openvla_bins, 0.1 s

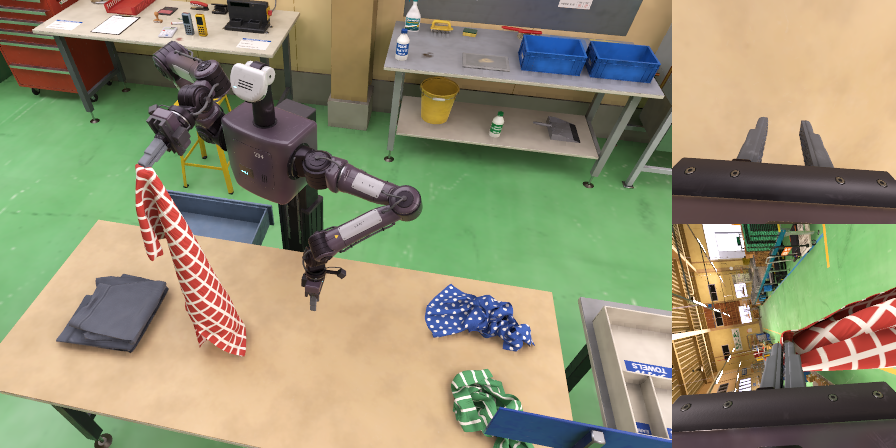R -436 -140 1040, -43 81 -40, 12 48 87, 2. L -73 272 1569, -5 83 56, -18 54 -82, 36. Base. Camera 2217, 1 -70 -72

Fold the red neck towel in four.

128 128 128 128 128 128 0 128 128 128 128 128 128 84 128 128 128
